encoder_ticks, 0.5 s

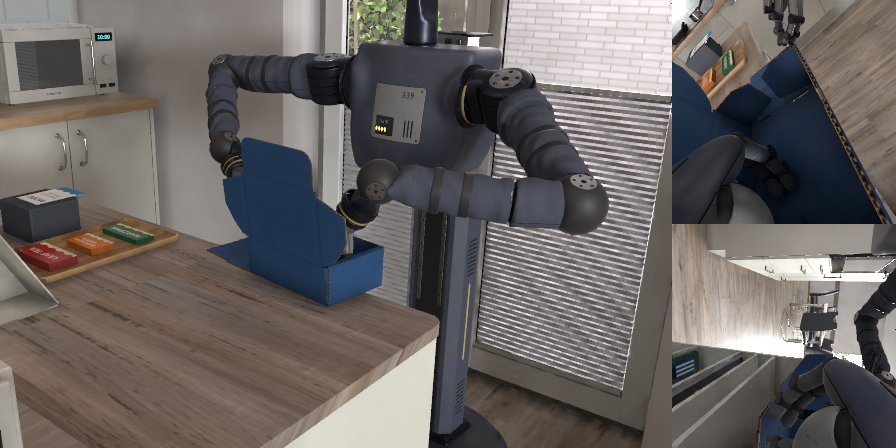R joints 76 89 -111 133 133 -21 -140, 355 -191 893, 67 37 -65, -46 89 3, 11, tips 15 34 124, 23 60 125, 7 60 126, -10 40 66, -22 39 59. L joints 60 48 -70 113 83 -61 -28, 445 92 887, 6 2 -100, -9 100 2, 29, tips 14 -24 124, 23 -67 124, 6 -69 124, -10 -41 61, -21 -39 55. Torso joints 676. Base. Camera 1328 833 1379, -73 -60 -32, -64 77 2
2913,3056,785,3566,3561,1815,451,11,15,34,124,23,60,125,7,60,126,-10,40,66,-22,39,59,2727,2589,1251,3335,2995,1357,1735,29,14,-24,124,23,-67,124,6,-69,124,-10,-41,61,-21,-39,55,676,0,0,2048

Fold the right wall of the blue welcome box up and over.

2864,3077,726,3599,3660,1925,268,11,15,34,124,23,60,125,6,60,125,-10,40,66,-22,40,59,2709,2587,1239,3315,2986,1368,1715,30,15,-25,124,23,-70,125,6,-70,125,-10,-41,62,-21,-40,56,675,0,0,2048
